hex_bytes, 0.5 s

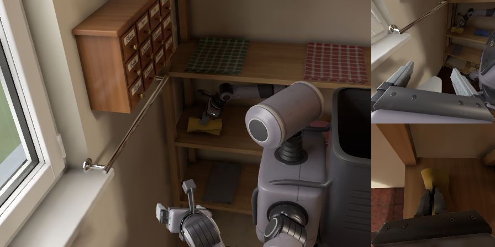R 12 1089 1651, -50 83 25, 15 -20 97, 12. L -65 797 795, -27 49 83, 95 27 16, 94. Camera 2082, -3 55 83, 100 6 0

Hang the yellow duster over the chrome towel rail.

9343D178A6E19523D9EDC800800800800800800000
